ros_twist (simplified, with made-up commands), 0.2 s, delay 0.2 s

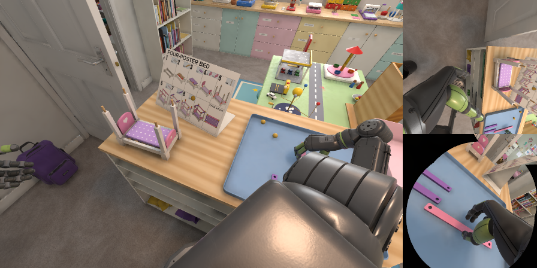R 112 -599 45, -1 0 -100, 88 48 0, 29, tips 15 25 125, 24 69 125, 7 69 125, -10 41 66, -22 40 59. L 506 164 285, -17 -90 -40, -38 -32 87, 96, tips 15 12 123, 21 -106 124, 4 -106 125, -13 -107 122, -28 -104 102. Base. Head -37 49. Camera 83 -48 619, 52 -39 -76, -61 -80 0

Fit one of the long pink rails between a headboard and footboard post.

right_twist: {linear: {x: 0.001, y: -0.005, z: -0.042}, angular: {x: 0.00, y: 0.00, z: 0.00}}
right_gripper: {position: 0.029}
right_thumb: {thumb_x: 0.000, thumb_y: 0.000, thumb_z: 0.000}
right_index: {index_x: 0.000, index_y: 0.000, index_z: 0.000}
right_middle: {middle_x: 0.000, middle_y: 0.000, middle_z: 0.000}
right_ring: {ring_x: 0.000, ring_y: 0.000, ring_z: 0.000}
right_little: {little_x: 0.000, little_y: 0.000, little_z: 0.000}
left_twist: {linear: {x: 0.000, y: 0.000, z: 0.000}, angular: {x: 0.00, y: 0.00, z: 0.00}}
left_gripper: {position: 0.096}
left_thumb: {thumb_x: 0.000, thumb_y: 0.000, thumb_z: 0.000}
left_index: {index_x: 0.000, index_y: 0.000, index_z: 0.000}
left_middle: {middle_x: 0.000, middle_y: 0.000, middle_z: 0.000}
left_ring: {ring_x: 0.000, ring_y: 0.000, ring_z: 0.000}
left_little: {little_x: 0.000, little_y: 0.000, little_z: 0.000}
cmd_vel: {linear: {x: 0.000, y: 0.000}, angular: {z: 0.00}}
head: {pan: 0.00, tilt: 0.00}
